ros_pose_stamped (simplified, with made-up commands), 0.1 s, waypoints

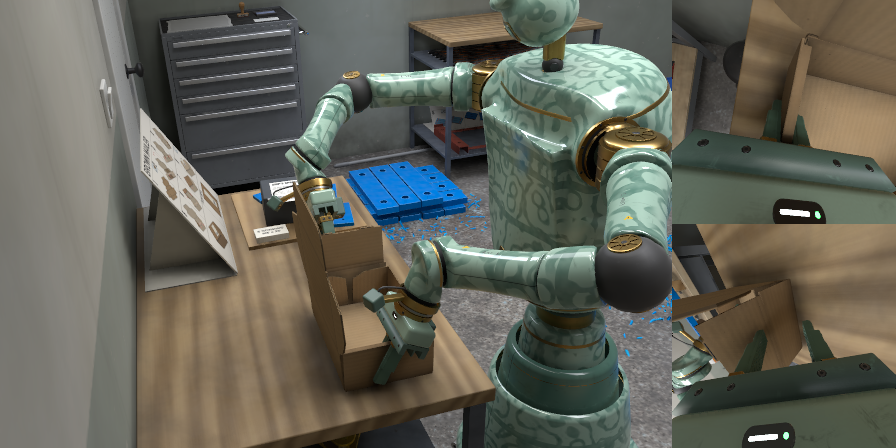R 522 -7 88, -1 67 -74, 1 -74 -67, 51. L 516 267 23, 46 0 -89, 0 -100 0, 9. Base. Camera 758 1082 736, -20 -87 -46, -97 25 -6
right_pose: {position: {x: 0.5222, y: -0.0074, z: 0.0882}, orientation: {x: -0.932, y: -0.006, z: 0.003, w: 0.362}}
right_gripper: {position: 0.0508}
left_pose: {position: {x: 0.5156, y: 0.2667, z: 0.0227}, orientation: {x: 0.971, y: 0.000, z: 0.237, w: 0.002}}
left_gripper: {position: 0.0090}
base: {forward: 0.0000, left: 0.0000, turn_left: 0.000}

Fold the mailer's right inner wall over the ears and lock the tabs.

right_pose: {position: {x: 0.5212, y: 0.0159, z: 0.0951}, orientation: {x: -0.961, y: -0.006, z: 0.003, w: 0.278}}
right_gripper: {position: 0.0558}
left_pose: {position: {x: 0.5166, y: 0.2671, z: 0.0206}, orientation: {x: 0.969, y: 0.002, z: 0.245, w: 0.002}}
left_gripper: {position: 0.0000}
base: {forward: -0.0003, left: 0.0004, turn_left: 0.000}
